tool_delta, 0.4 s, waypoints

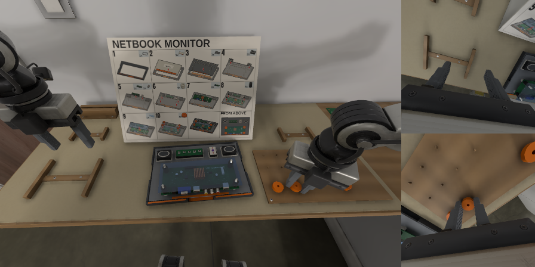R 242 380 177, 0 100 0, 88 0 -47, 24. L -305 291 240, 0 100 0, 100 0 8, 70. Base. Head 4 47. Camera 1255, 0 73 68, 100 0 0

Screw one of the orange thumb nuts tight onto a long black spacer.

R498497469500500498490 B500500500
